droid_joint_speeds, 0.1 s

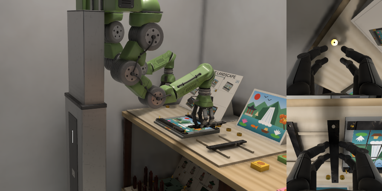R joints -3 -32 68 76 119 148 31, 417 -181 89, 0 -1 -100, -2 100 -1, 21, tips 18 -18 146, 18 18 146, -18 18 146, -18 -18 146. L joints 21 17 46 41 132 131 -121, 565 388 95, 0 0 -100, 61 -79 0, 33, tips 18 25 147, 18 -24 147, -18 -25 147, -18 25 147. Torso joints 708. Base. Camera -560 -1414 581, 45 86 -22, 89 -46 3

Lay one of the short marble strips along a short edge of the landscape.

[-0.59, 0.25, -0.26, 0.04, -0.05, 0.05, 0.62, 0.96, 0.000, 0.000, 0.000, 0.000, 0.000, 0.000, 0.000, 0.000, 0.000, 0.000, 0.000, 0.000, 0.00, 0.00, 0.00, 0.00, 0.00, 0.00, 0.00, 0.74, 0.000, 0.000, 0.000, 0.000, 0.000, 0.000, 0.000, 0.000, 0.000, 0.000, 0.000, 0.000, 0.000, 0.000, 0.000, 0.00]
